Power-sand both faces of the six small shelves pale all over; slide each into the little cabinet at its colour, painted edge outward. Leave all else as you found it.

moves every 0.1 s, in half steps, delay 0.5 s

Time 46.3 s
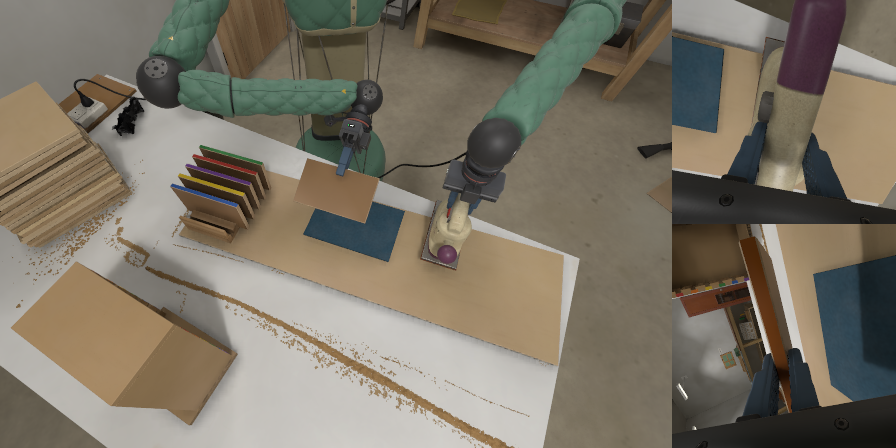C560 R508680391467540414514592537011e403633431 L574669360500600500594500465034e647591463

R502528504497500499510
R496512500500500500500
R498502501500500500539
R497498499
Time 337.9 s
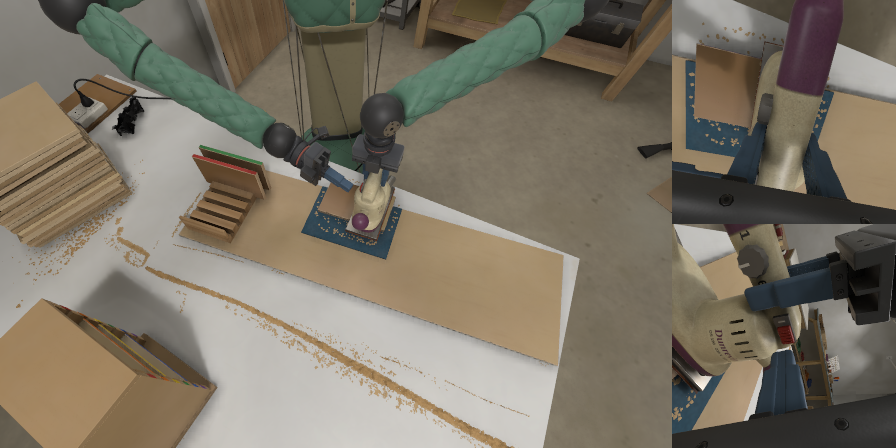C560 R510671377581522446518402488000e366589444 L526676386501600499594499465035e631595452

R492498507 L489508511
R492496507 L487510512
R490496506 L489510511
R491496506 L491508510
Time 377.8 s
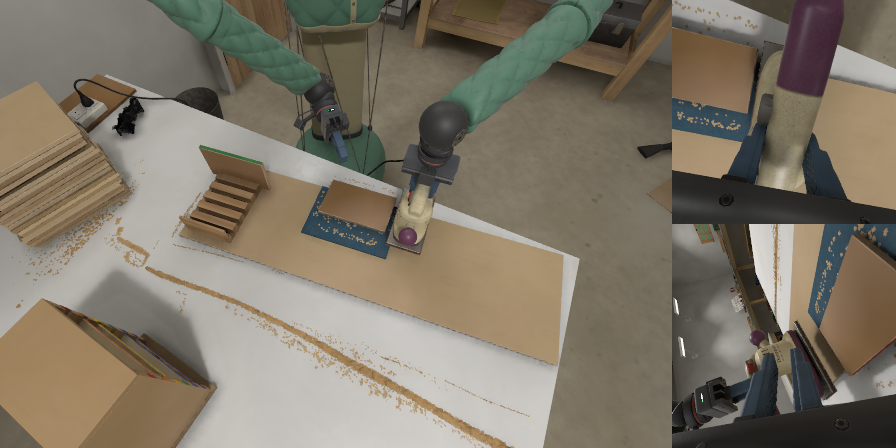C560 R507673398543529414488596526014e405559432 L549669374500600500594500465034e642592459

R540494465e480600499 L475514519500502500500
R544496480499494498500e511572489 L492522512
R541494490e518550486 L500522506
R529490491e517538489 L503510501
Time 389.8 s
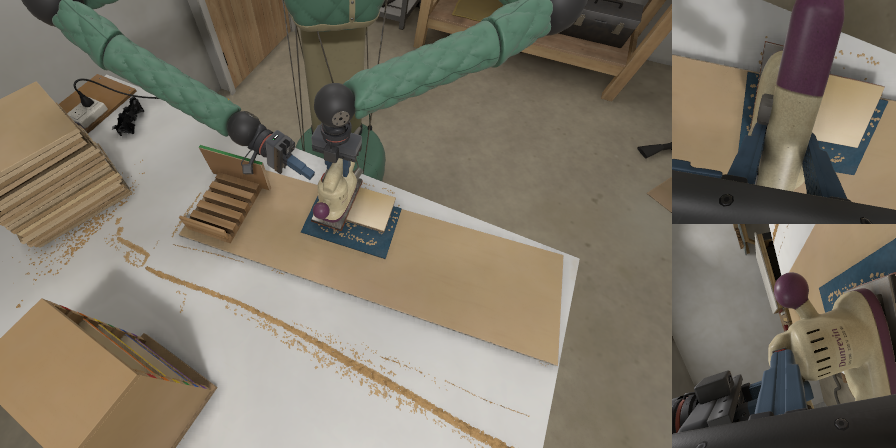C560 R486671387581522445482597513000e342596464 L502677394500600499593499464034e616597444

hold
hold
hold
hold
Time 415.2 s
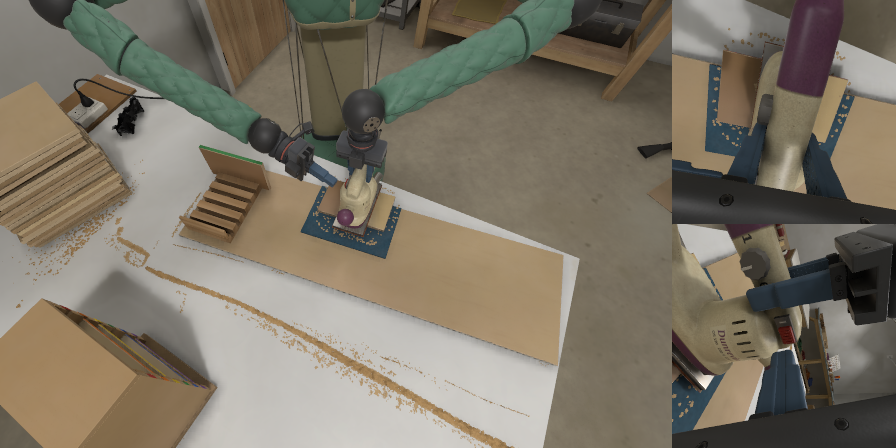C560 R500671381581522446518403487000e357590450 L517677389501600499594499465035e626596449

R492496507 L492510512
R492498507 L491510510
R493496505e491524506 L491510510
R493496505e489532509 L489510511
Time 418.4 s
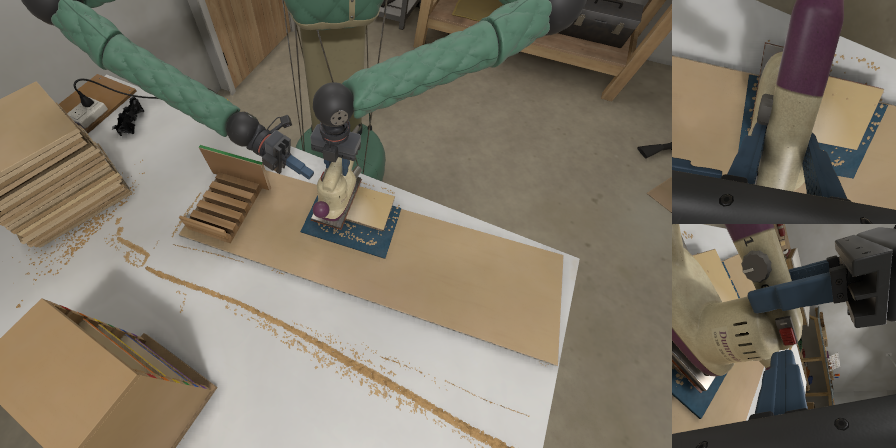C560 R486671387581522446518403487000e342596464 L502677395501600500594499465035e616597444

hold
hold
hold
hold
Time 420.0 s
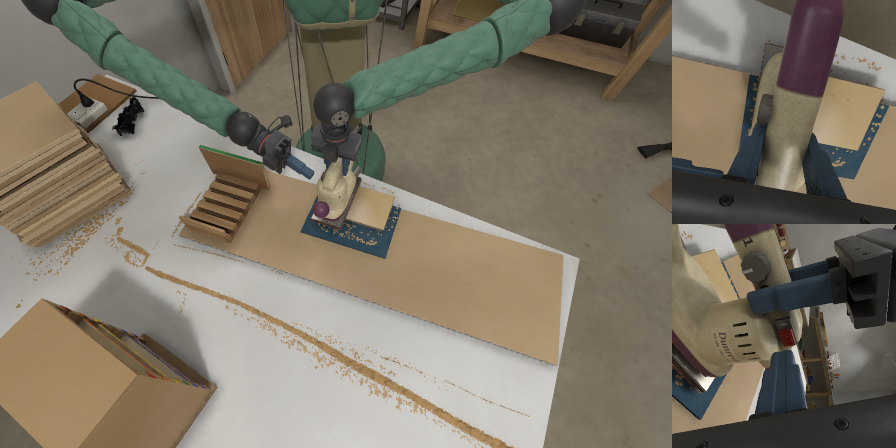C560 R486671387581522446518403487000e342596464 L502677395500600500594500465035e616597444

hold
hold
hold
hold
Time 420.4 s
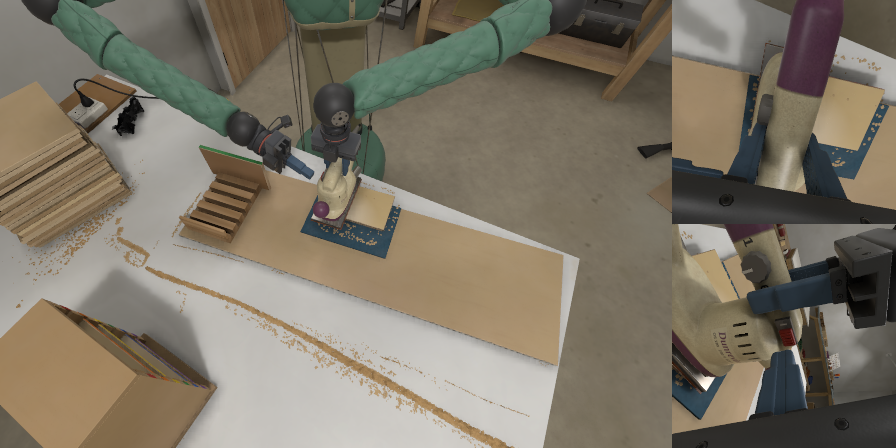C560 R486671387581522446518403487000e342596464 L502677395500600500594500465035e616597444

R505496502
R509496501
R514498498
R520498496
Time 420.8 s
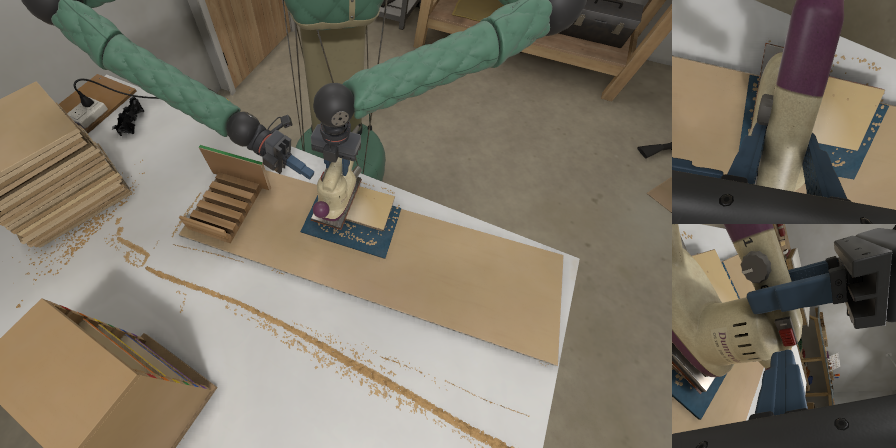C560 R486671387581522446518403487000e342596464 L502677395500600500594500465035e616597444

R526496494
R526496494
R524496495
R516496498
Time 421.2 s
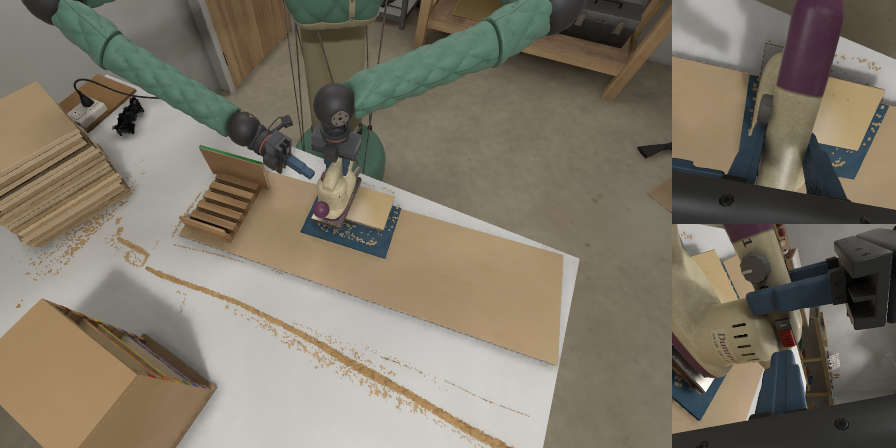C560 R487671387581522446518403487000e343596462 L502677395500600500594500465035e616597444

R512496502 L500508504
R514496514
R519496525
R517496521
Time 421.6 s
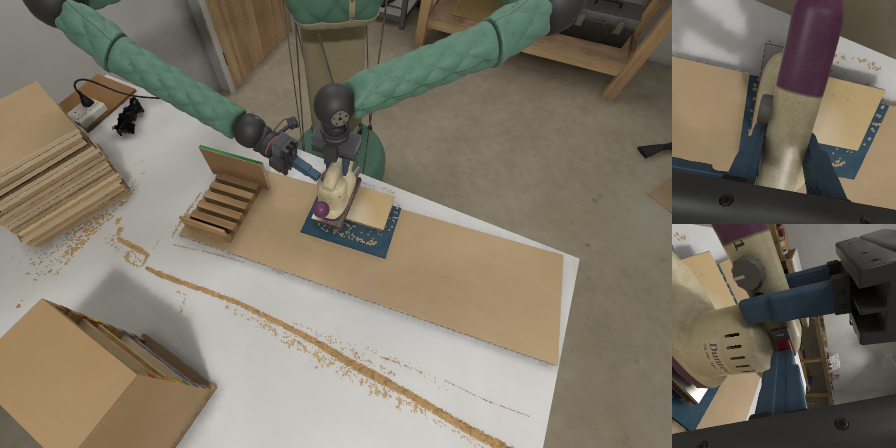C560 R491671386581522446518403487000e347595459 L502677395500600500594500466035e616597444

R511496511
R492498516
R474498521e477514522
R476498516
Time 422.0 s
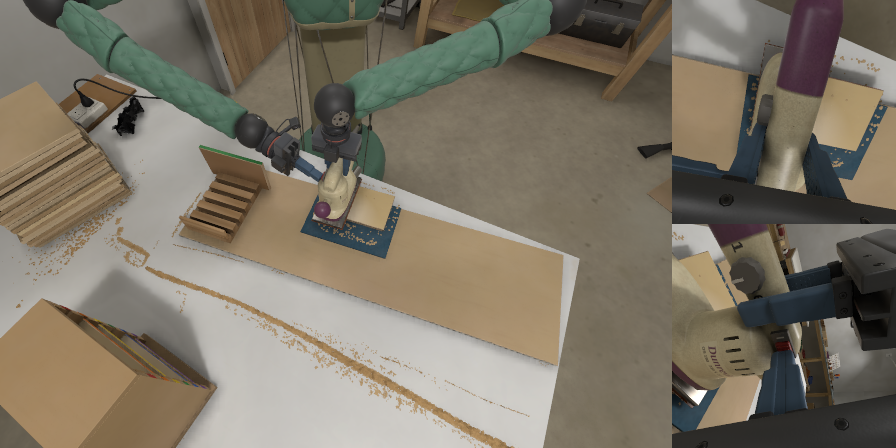C560 R492671387581522446518403487000e347594458 L502677395500600501594500466035e617597444

R490496508
hold
hold
hold
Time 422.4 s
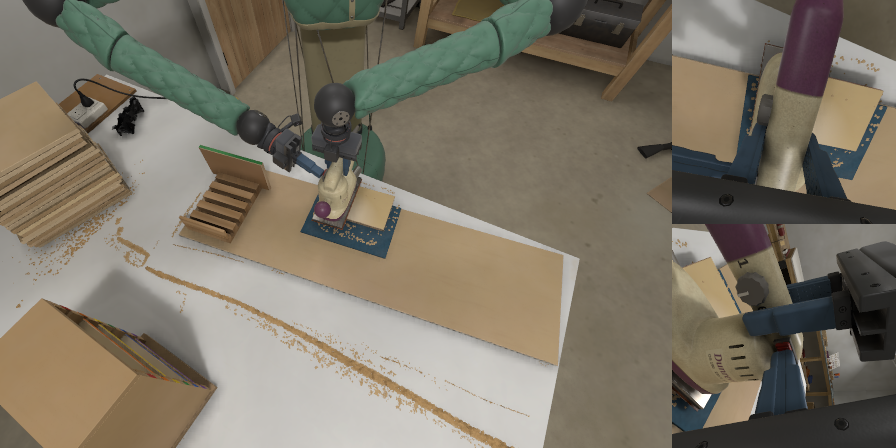C560 R491671389581522446518403487000e345594461 L502677395501600501594500466034e616597444

hold
hold
R499496503
hold
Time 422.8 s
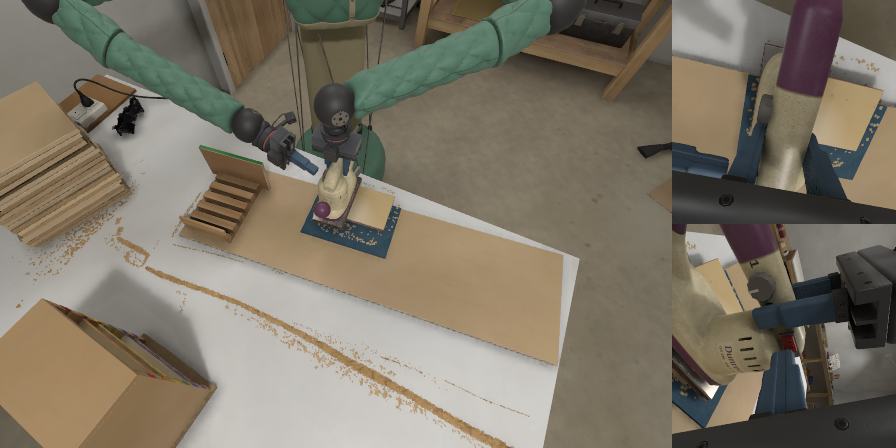C560 R488671391581522446518403487000e343594462 L502677395501600501594500466034e616597444

hold
R503496503
hold
R505496507500504500510 L500504504
R503496514500510500506 L500498504
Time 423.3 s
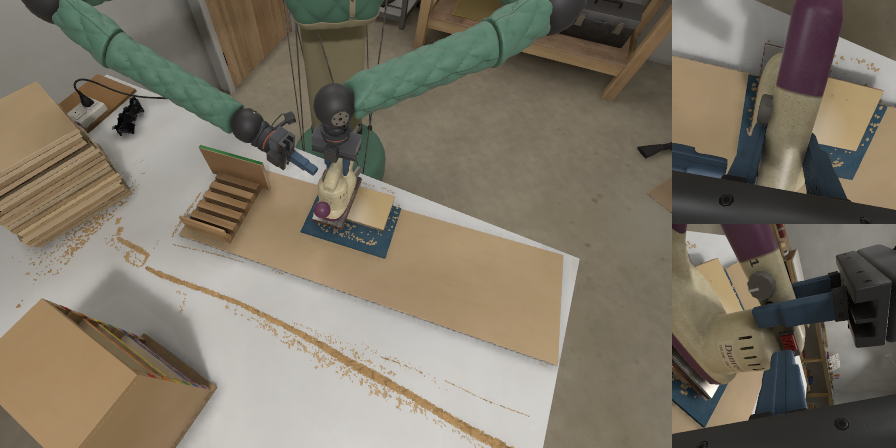C560 R488671391581522446518403487000e343594463 L502677395501600500594500466034e616597444

R505496528503520501511 L500484504
R504496542504532505500 L500468504
R505498554507542506515 L511454500
R504498557507546506500 L527450493
R505502561507548506510 L552460479
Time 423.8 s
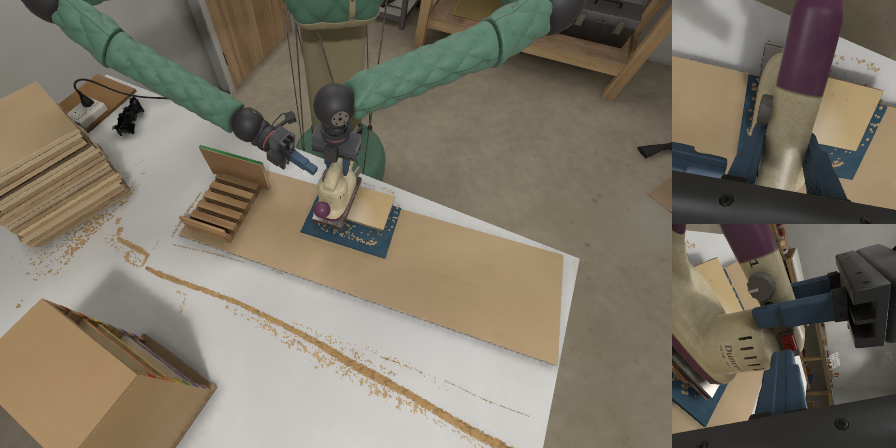C560 R488671392580522444518403487004e344592461 L502677395501600501594500466034e616597444

R511504558505548507500 L578474464
R527510552507548506511 L600484453
R551516540506546504500 L609488449e547502526
R574524533503544503513 L611488449e543500526
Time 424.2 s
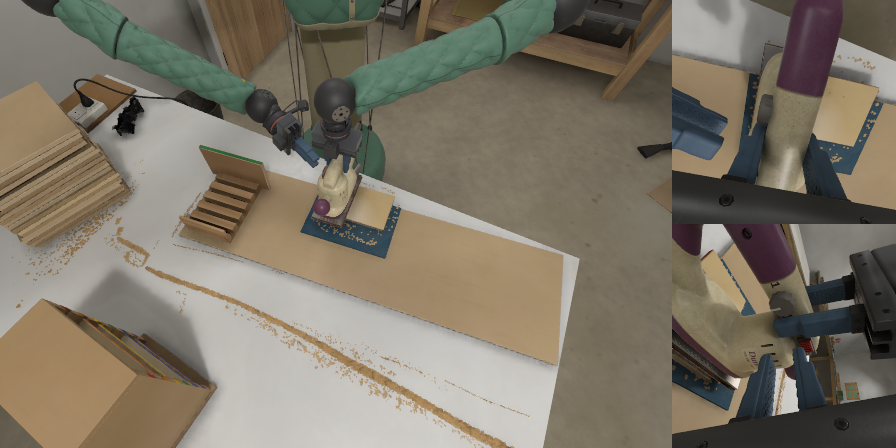C560 R488671401561527426516404478019e352585455 L504671394500600500594500465034e619594445

R593530527503544501500e668586419 L611486449e541502522
R605532524502544499512e678594434 L609486449e535506523
R611528524502544499500e681600451 L611484449e530504520
R600532524502540499513 L597490458e521502515
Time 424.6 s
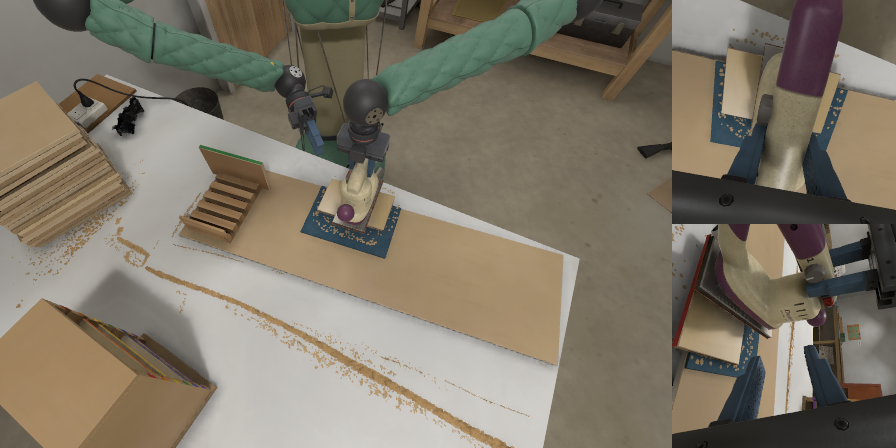C560 R493673411532533411510406469040e371590441 L523669385500600500594500465034e630593451

R586526519502534499500 L582490463
R571516515502530499500e616548494 L564480466
R562520516502526499509e639476487 L553484472
R558518515502522499500e657416484 L547486479
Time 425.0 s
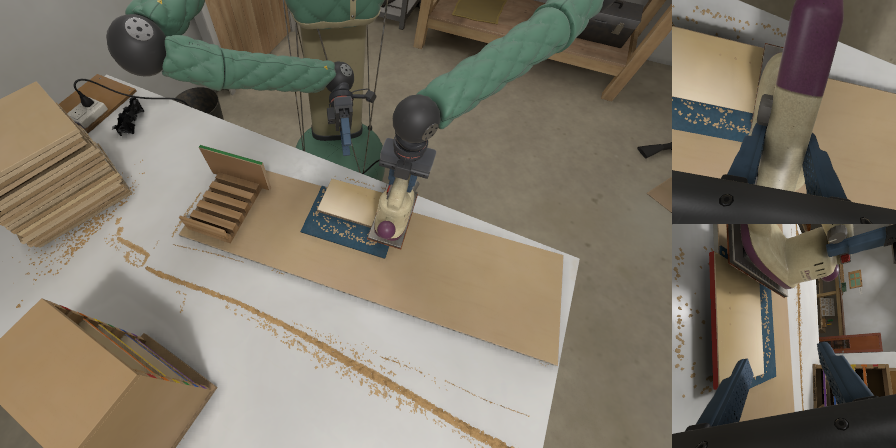C560 R511679415506535406502406465065e398604429 L544669375500600500594500465034e638593456

R555512512502522499503e649412494 L544486480
R544512512502520499500e614444504 L534488484
R527504508502514499500e569474506 L521484489
R510502504e532492504 L505486496
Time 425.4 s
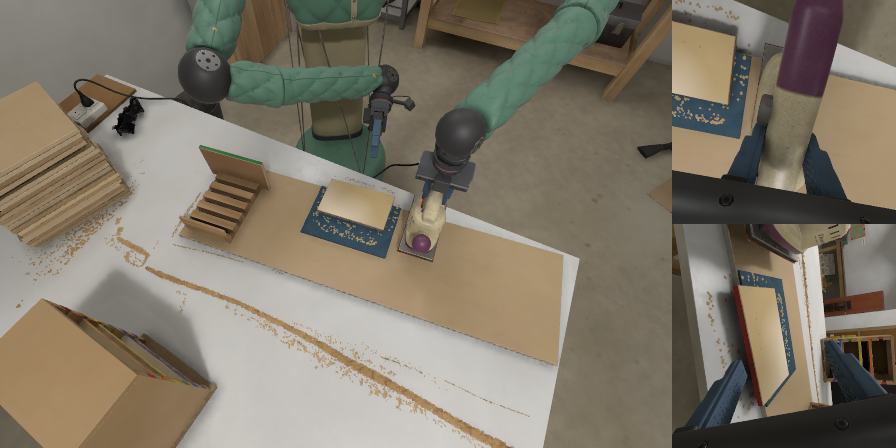C560 R531686419481537409492407464087e436617424 L563669366500600500594500465034e645592461

Re512502504 L497486499
hold
hold
hold
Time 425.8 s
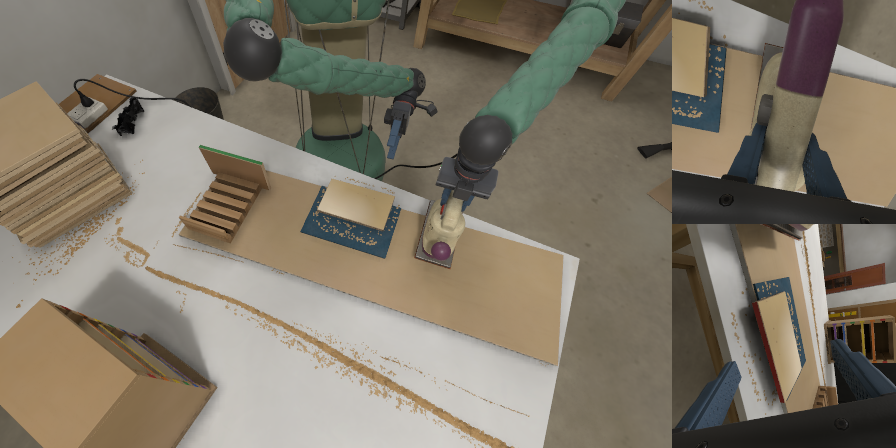C560 R541689421468537413487407465090e460603424 L571669362500600500594500465034e646593462

hold
hold
L496484502
L496484502
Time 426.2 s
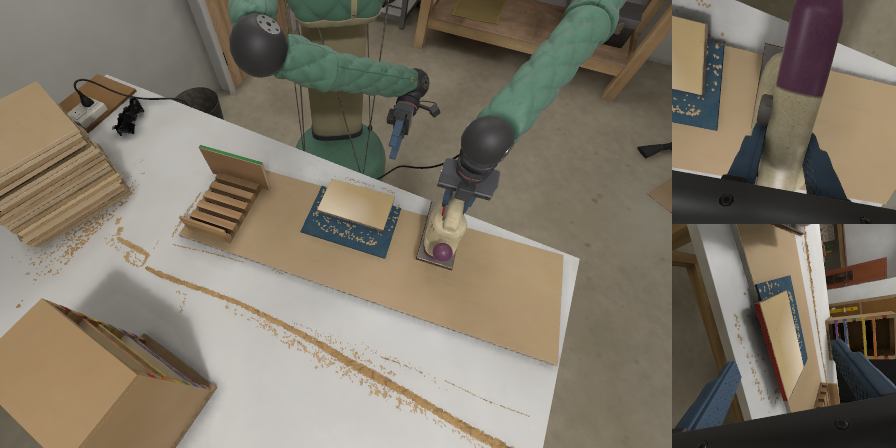C560 R541689421468538413487407465090e462602424 L571669362500600500594500465034e646591462

R496498502
hold
hold
hold
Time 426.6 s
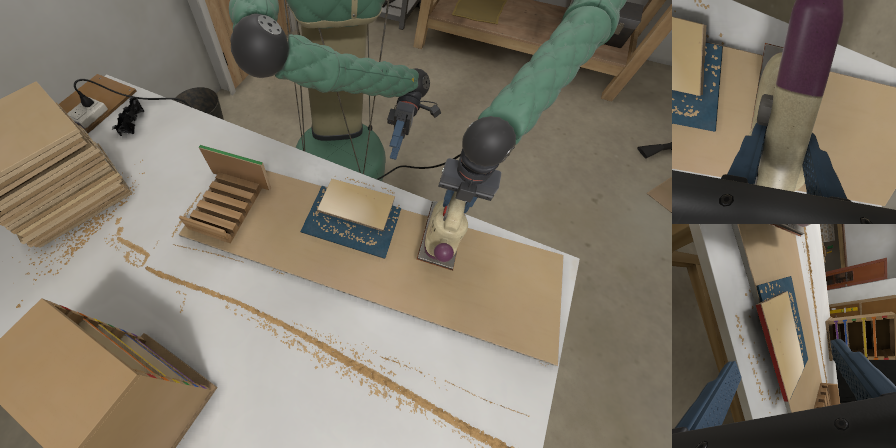C560 R542689421468538413487407464090e462603424 L572669362500600500594500466034e646592462

hold
hold
R486502497498500501500
R473508487496500502500
R452520472494500500500
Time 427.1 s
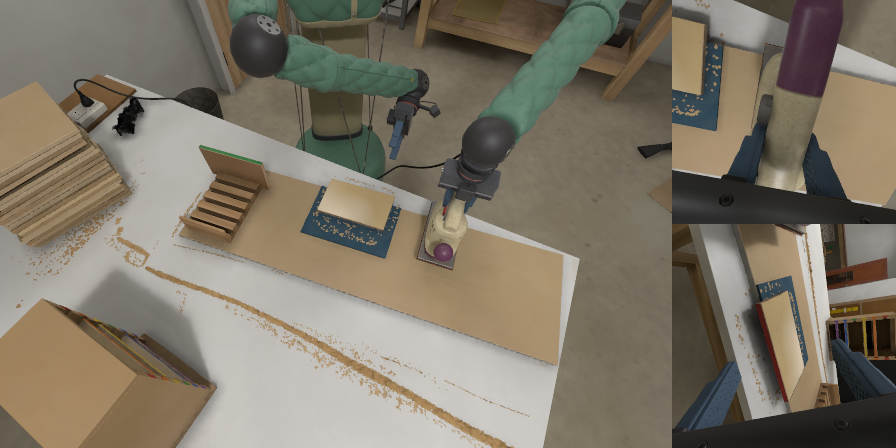C560 R542689421468538413487407464090e462603424 L572669361500600500594500466034e646592462

R433530462494500500500
R424534457494500502500
R427530454493500503500
R446520453
R459512452
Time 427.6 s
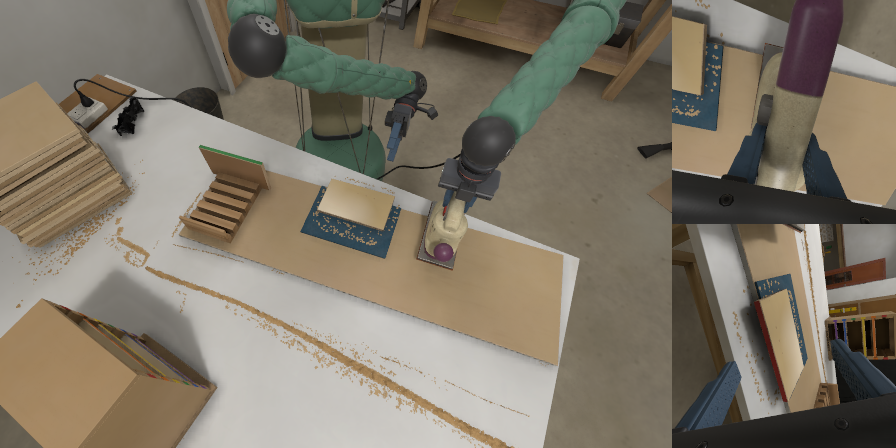C560 R538691419468536412488407466090e458603423 L571669361500600500594500466034e646592462

R473504455498500501500
R478500455
R484498461
R488498470
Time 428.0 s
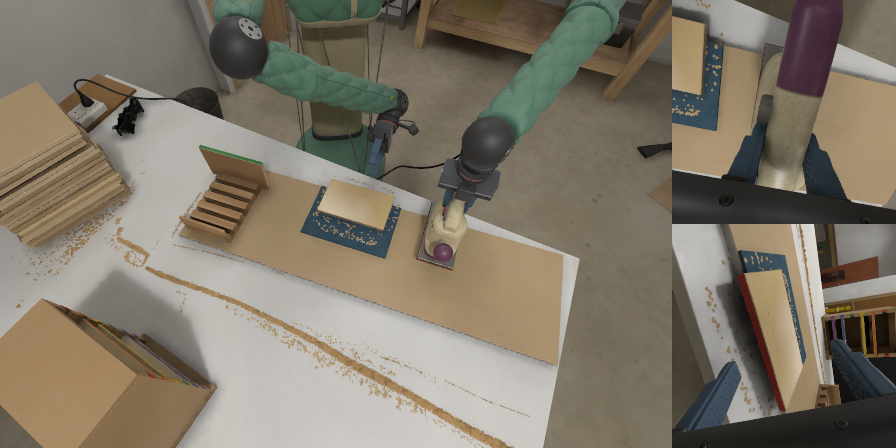C560 R523698409467531411489405471090e448602422 L571669361500600500594500466034e646592462

R492498486
hold
hold
R499496503500500500484
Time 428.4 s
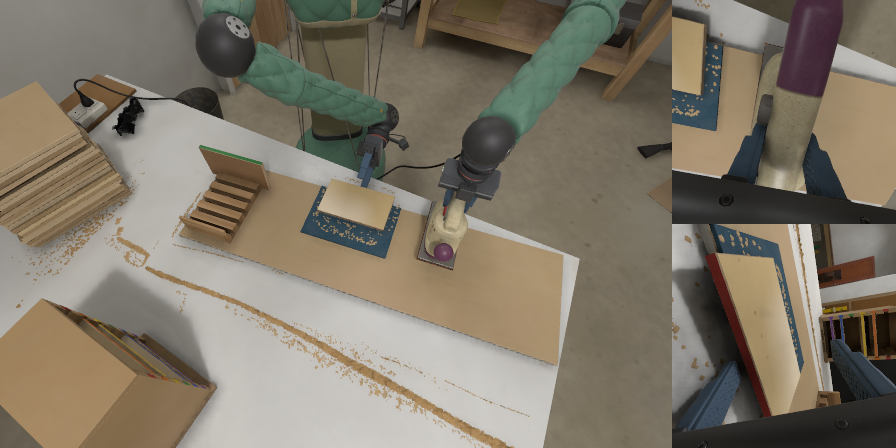C560 R518700398467530411490405472090e444600422 L572669361500600500594500466034e646592462

R498494501
hold
hold
R497496503499500498464
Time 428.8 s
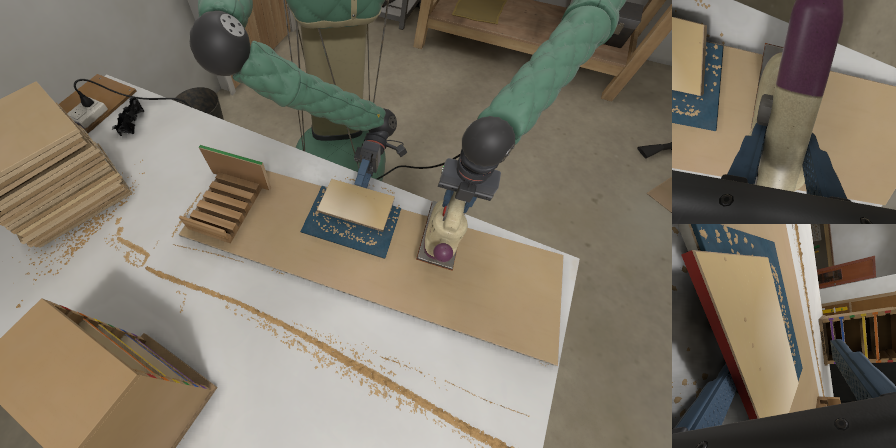C560 R517700395467530411489405471090e443599422 L571669361500600500594500466034e646592462

hold
R499494503500500500460
R499494503500500500468
R499492503
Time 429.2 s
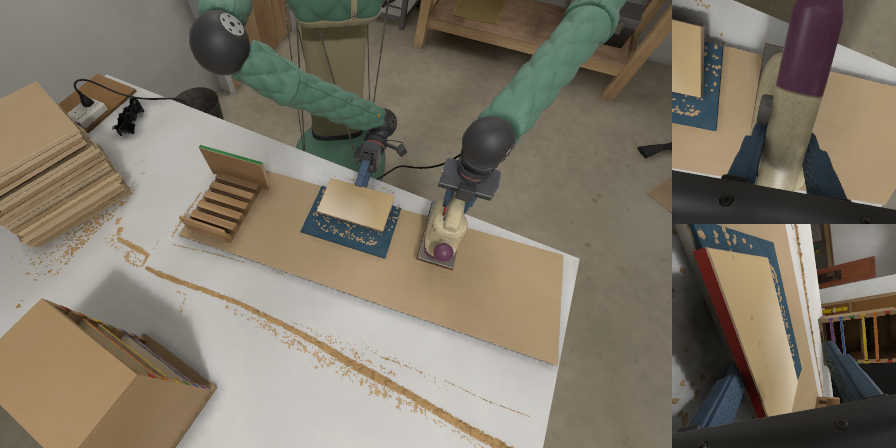C560 R517700395467530411490405471074e443599422 L571669361500600500594500466034e646592462

R497494503500500500494
R499494503500500500494
R499496503500500500494
hold
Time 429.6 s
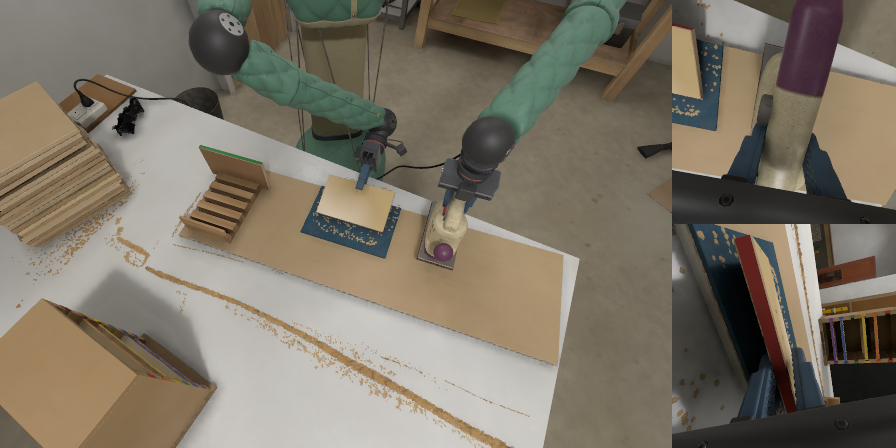C560 R517699395467531411489405471011e443599422 L571669361500600500594500466034e646592462

R496496502498500501500
hold
hold
hold
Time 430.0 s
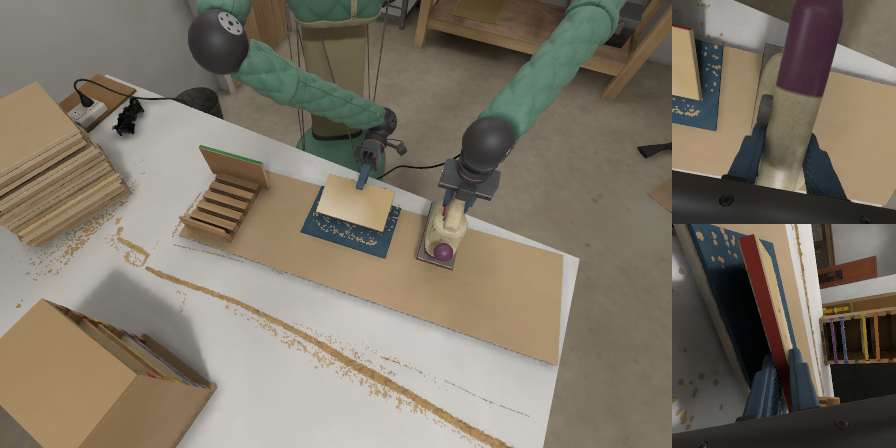C560 R517699395467531411489405471011e442598422 L571669361500600500594500466034e647592462

hold
hold
R498494505
hold
R497496503
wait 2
R498474501
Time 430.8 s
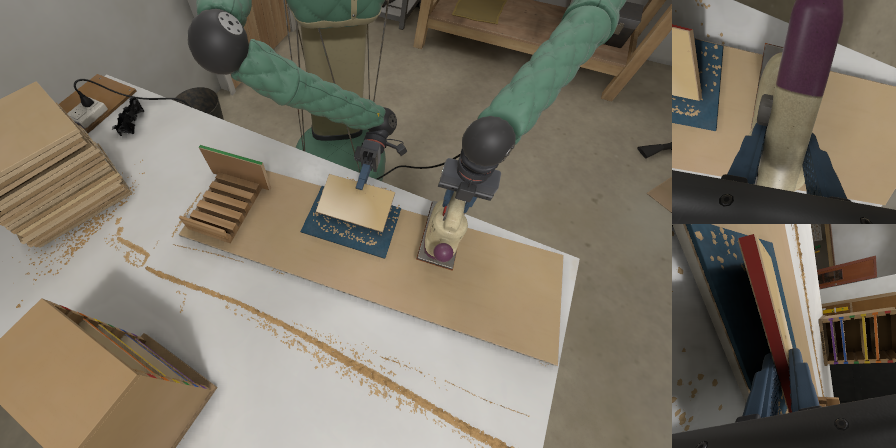C560 R517699395467531411489405471011e443598422 L571669361500600500594500466034e647592462

R495452498
R479436480496502502500
R459430458494504502500
R439432434493506503500
R423434417489506505500
R419438412487506505500
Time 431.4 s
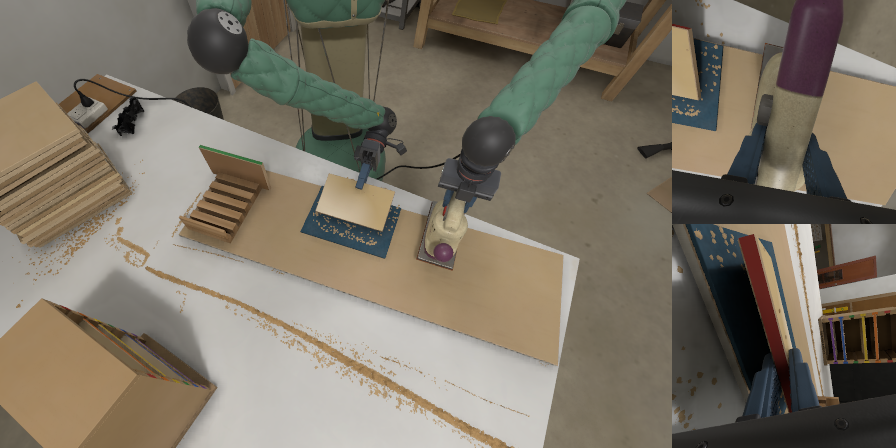C560 R517698395467531411489405471011e442597422 L571669361500600500594500466034e646592462

R420436409489508505500
R424436414489508505500
R422436415489506505500
R419434412489506505500e435496511
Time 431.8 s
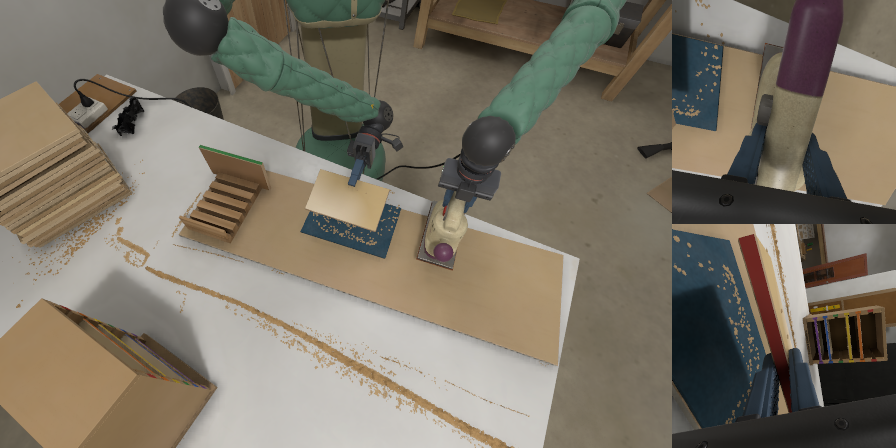C560 R507683384464527411490404475011e431583422 L571669361500600500594500466034e646592462

R422438413489506505500e434512512
R416438411489508505500e448506510
R422438413490506506500e448518510
R422434413490506506500e453520511
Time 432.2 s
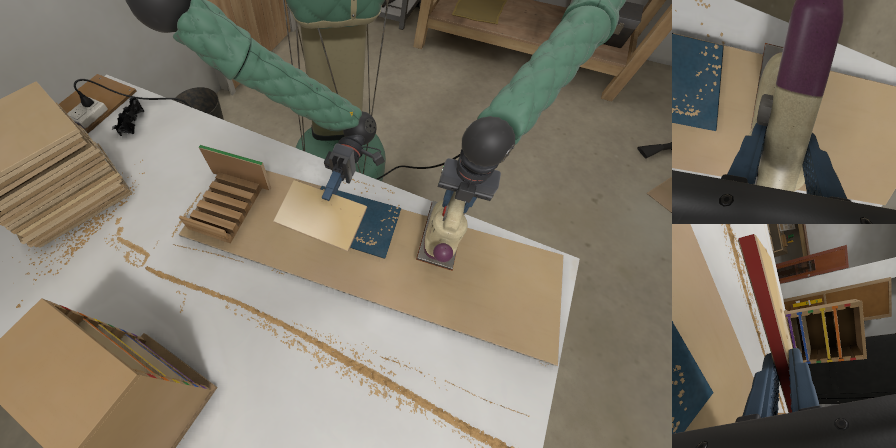C560 R493672367459520411492402482011e422575424 L571669361500600500594500466034e647592463

R421442416489506505500e471512508
R424436414489506505500
R430442423491506504500
R442456442493506503500
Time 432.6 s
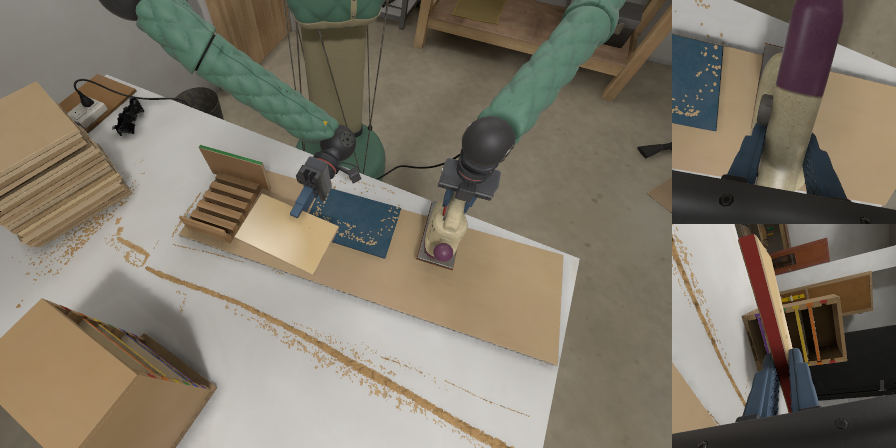C560 R474658345454511412495401490011e404572428 L571669361500600500594500465034e647591463

R457466457494504502500
R478480477
R491488493496500502500e506530493
Re507534491
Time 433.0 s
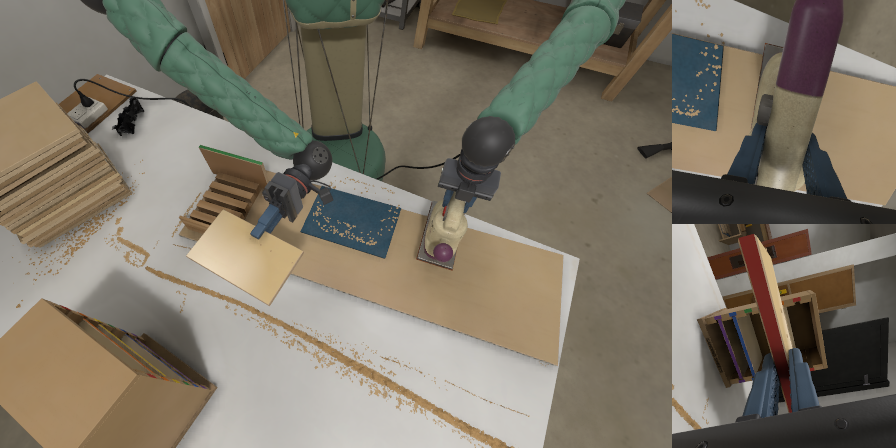C560 R458646326450504414498400497011e396570431 L571669361500600500594500466034e647592463

hold
hold
hold
hold
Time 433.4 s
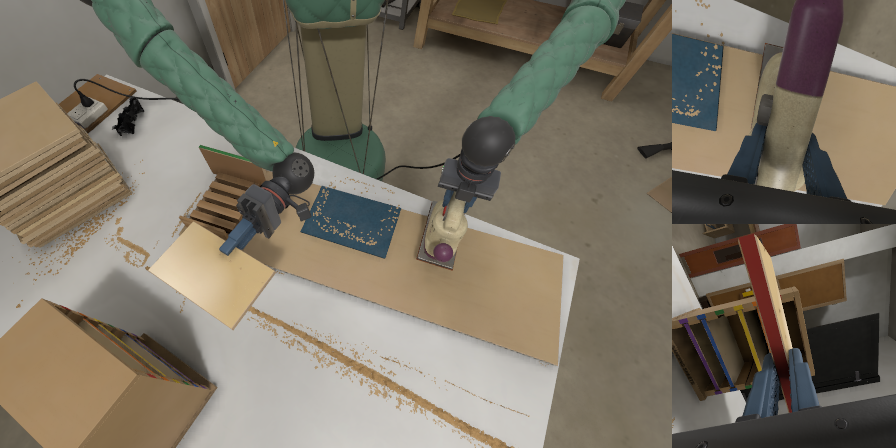C560 R450640318448501415499400500011e394569432 L571669361500600500594500466034e647592463

hold
R485498500500498500500
R465498495
R436498487500496500500
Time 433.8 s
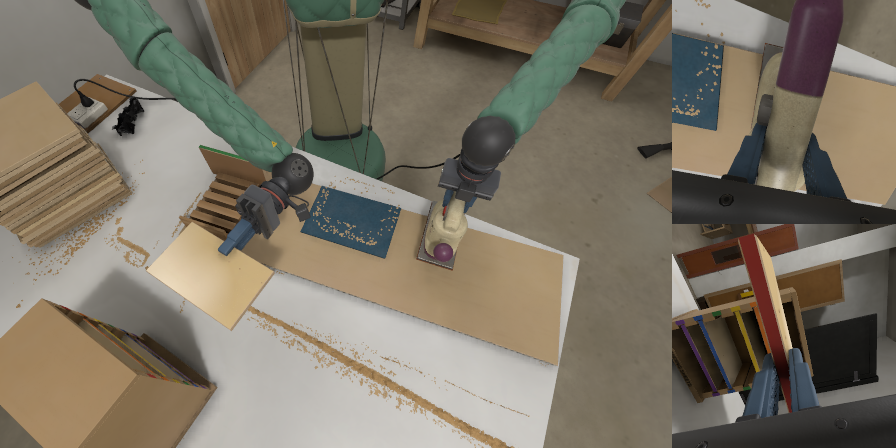C560 R450640318448500415500400501011e394571432 L571669361500600500594500466034e647591463

R417500482500494500500e456532514
R405500478498494501500e441546520
R407502477498494501500e451542518
R416502474e471528509
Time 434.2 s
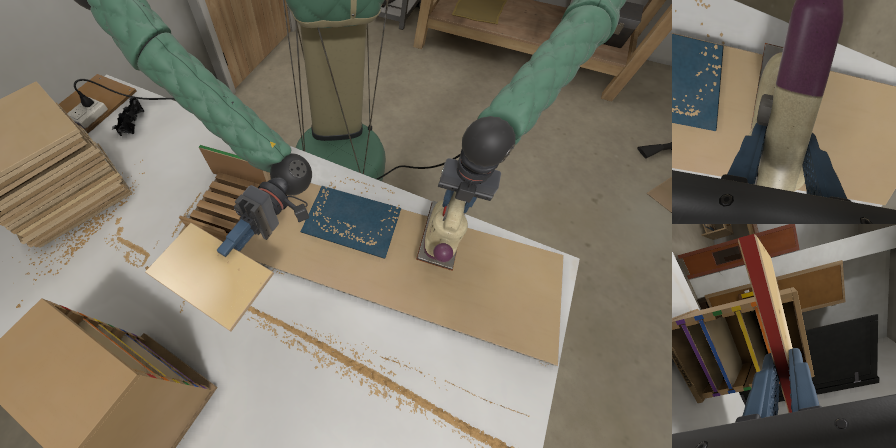C560 R448640317448500414500400500011e391571433 L571669361500600500594500465034e647591463

R437502472500496500500e494524500
R459500469
R476504473
R488496481
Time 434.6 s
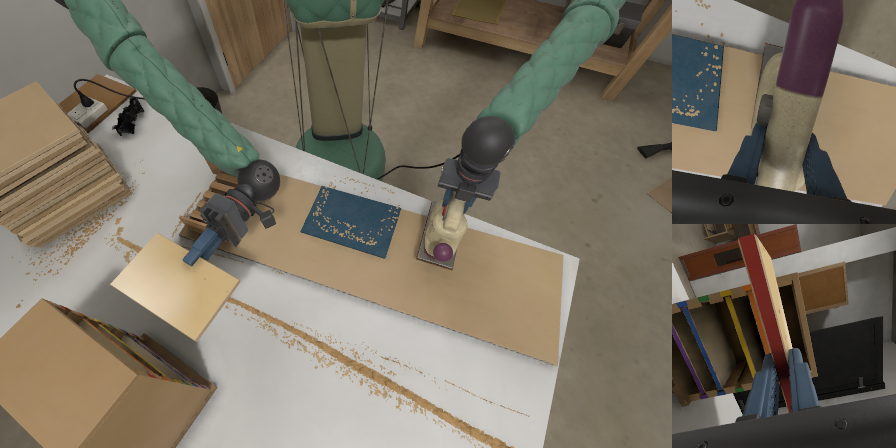C560 R429641312452500412500400500011e378574438 L571669361500600500594500466034e647591463

R494498496
R496496502
hold
hold
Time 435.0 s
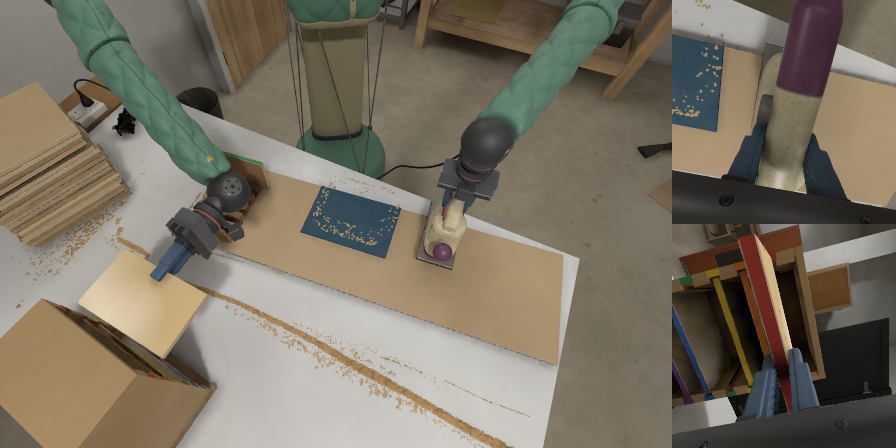C560 R419643305454501411500400500011e375576440 L571669361500600500594500466034e647592463

hold
hold
hold
R502494504
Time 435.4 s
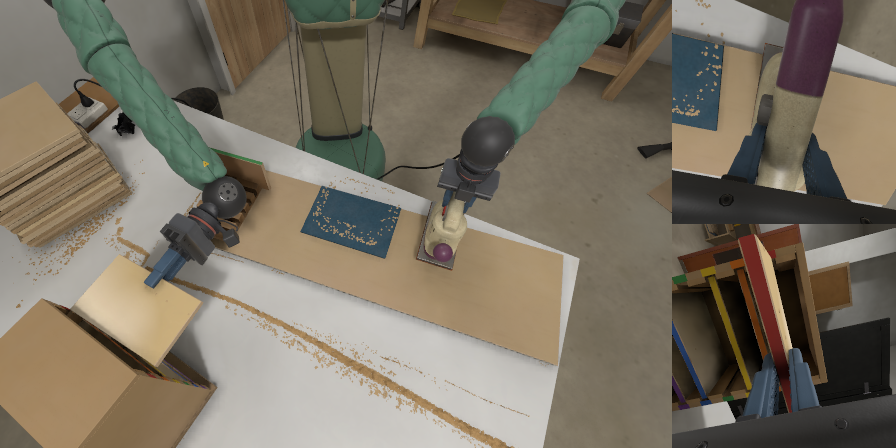C560 R418643304454501411499400500011e375577440 L571669361500600500594500465034e647592463

hold
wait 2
R498494501
R497494499
R494494496499500503500
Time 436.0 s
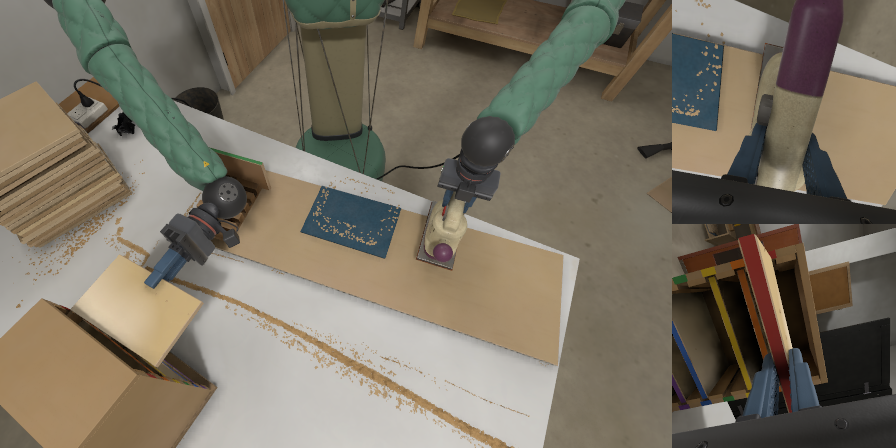C560 R419643304454501411499400500011e375577439 L571669361500600500594500466034e647592463

R492494497
R490494497498500501500
R490494497
R491496495498502501500
R495496493498504501500
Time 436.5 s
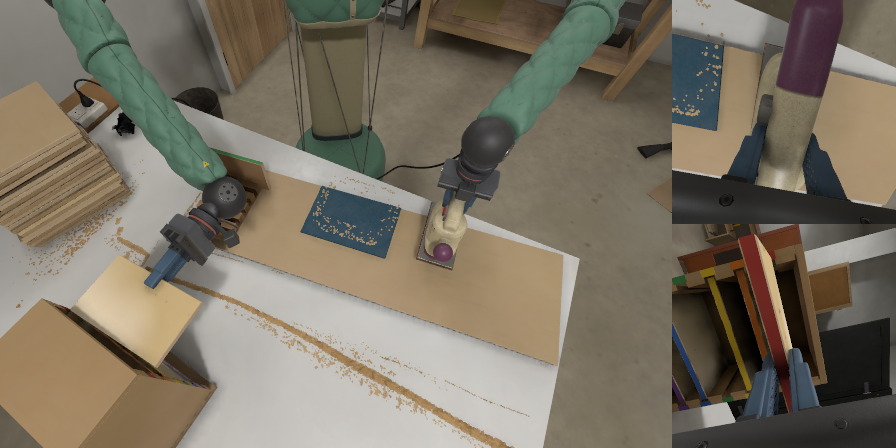C560 R418643303454501411500400500011e375577439 L571669361500600500594500466034e647592463

R500494494498504501500
R501494493498504501500
R500494494500504500500
R498494494500504500500
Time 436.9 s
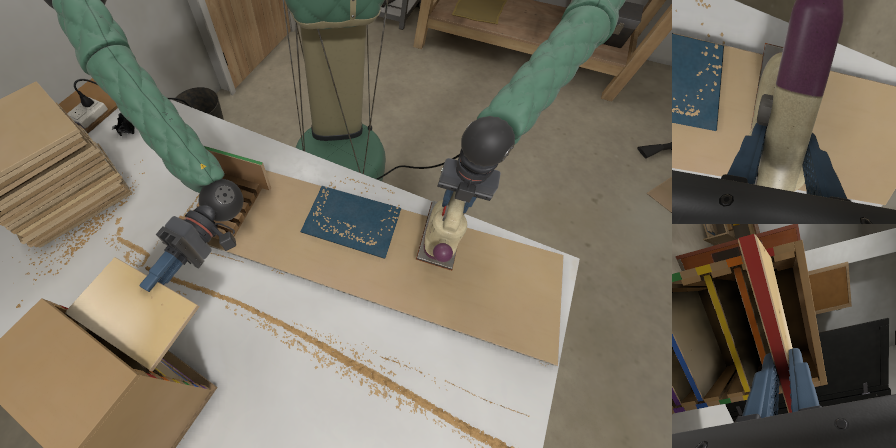C560 R417643302453500411500400500011e375577439 L571669361500600500594500466034e647592463

R498494496
hold
hold
hold
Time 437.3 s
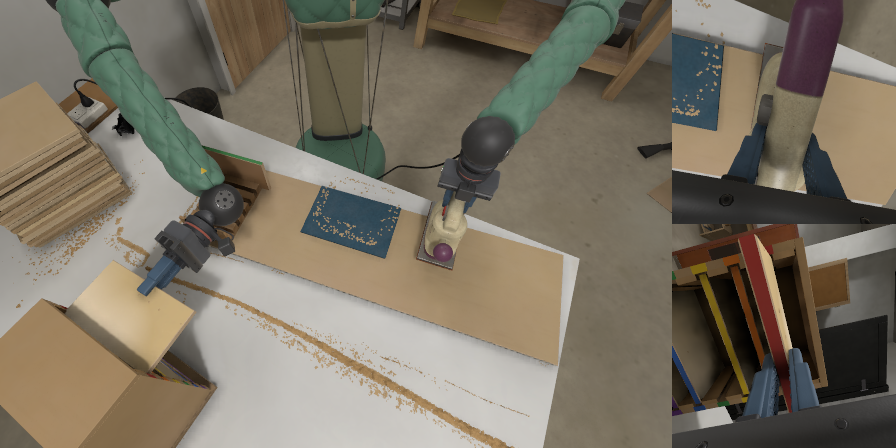C560 R416643300451499413500400500011e377578438 L571669361500600500594500466034e647592463

R493494492
R487494479
R481494469
R476496462
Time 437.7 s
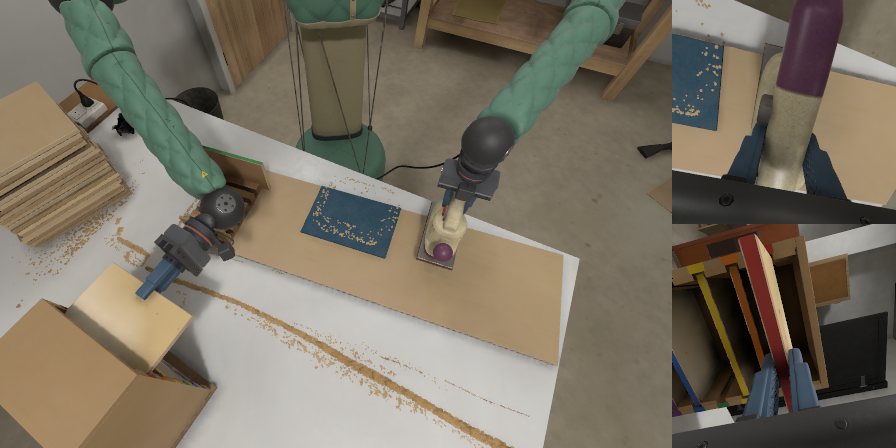C560 R416643299449500414500400500011e379579437 L571669361500600500594500465034e647592463

R470496454498500501500
R469494450
R467494451
R468494453e556538473
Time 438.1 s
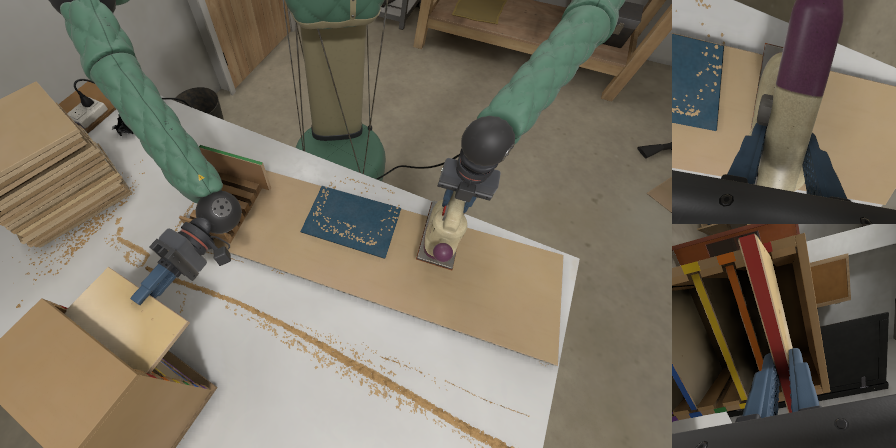C560 R414643295449500414500400500011e379579437 L571669361500600500594500466034e647592463

R473494461
R480494471
R486496482
R489494489
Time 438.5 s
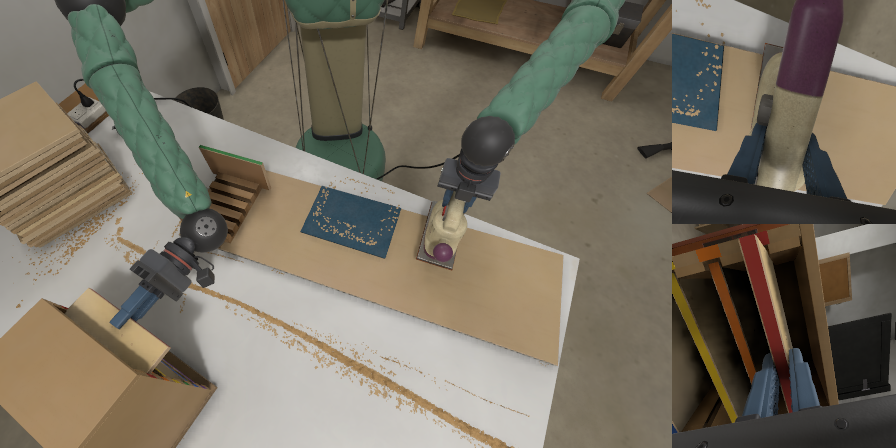C560 R407643283449500414500400500011e384584434 L571669361500600500594500466034e647592463

R494494496
R496494502500500500510
R497494503500502500509
hold
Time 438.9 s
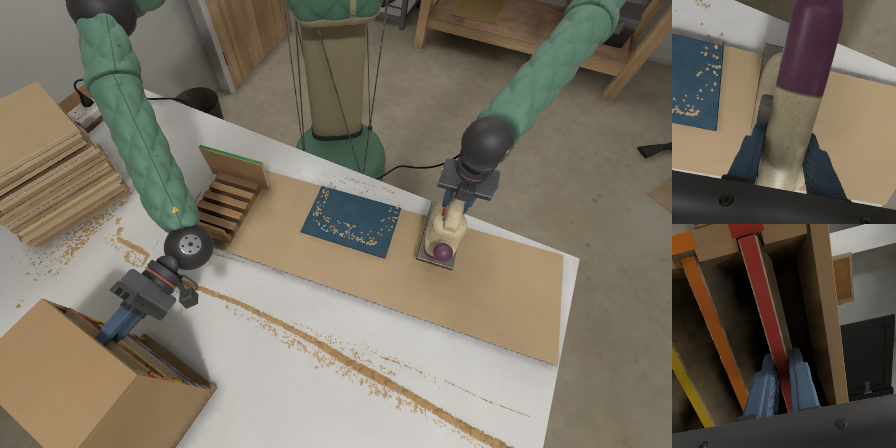C560 R403643276449499414500400500011e389586432 L571669361500600500594500466034e647591463

R500498504500500500500
R499498503500500500505
hold
R500496504
